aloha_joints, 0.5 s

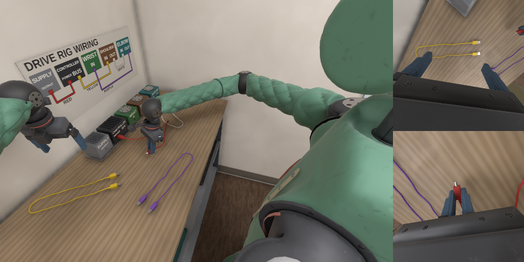R joints 77 32 -85 111 80 -80 -6, 690 30 880, 2 21 -98, 100 -10 0, 13. L joints 86 58 -75 110 90 -91 9, 758 301 1052, 13 -12 -98, -68 -74 0, 110. Torso joints 631. Base. Camera 137 334 1485, 52 -57 -64, -74 -67 0
[1.494, 1.016, -1.309, 1.917, 1.566, -1.591, 0.150, 1.00, 1.344, 0.554, -1.476, 1.932, 1.397, -1.402, -0.112, 0.12, 0.631, 0.000, 0.000, 0.000]

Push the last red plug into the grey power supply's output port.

[1.494, 1.016, -1.309, 1.918, 1.566, -1.591, 0.151, 1.00, 1.342, 0.523, -1.475, 1.916, 1.378, -1.403, -0.062, 0.00, 0.631, 0.000, 0.000, 0.000]
